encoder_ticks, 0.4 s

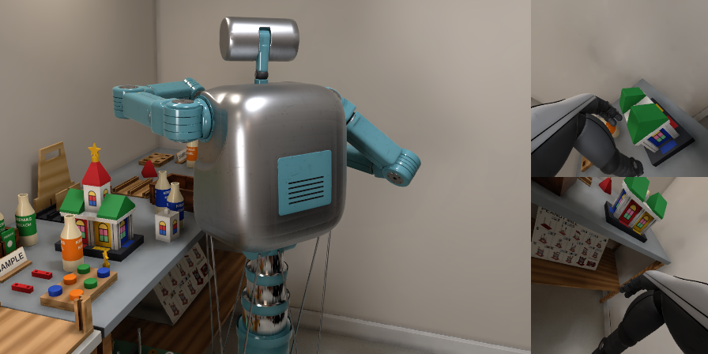R joints -45 34 24 144 31 -64 16, 249 -350 0, -9 0 -100, 100 0 -9, 96, tips 15 -12 123, 21 106 124, 4 106 125. L joints 97 9 -89 84 66 -54 37, 539 -102 199, 7 -8 -99, -69 72 -11, 73, tips 15 -3 124, 21 -91 125, 5 -91 125. Torso joints 319. Base. Camera -1115 845 664, 76 -57 -31, -58 -81 4
1541,2434,2316,3683,2399,1321,2234,96,15,-12,123,21,106,124,4,106,125,3147,2154,1034,3008,2796,1437,2465,73,15,-3,124,21,-91,125,5,-91,125,319,0,0,2048

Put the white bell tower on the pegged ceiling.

1539,2434,2319,3682,2402,1325,2233,96,15,-12,123,21,106,124,4,106,125,3147,2152,1033,3007,2796,1437,2466,73,15,-2,124,21,-91,125,5,-91,125,319,-68,5,2188
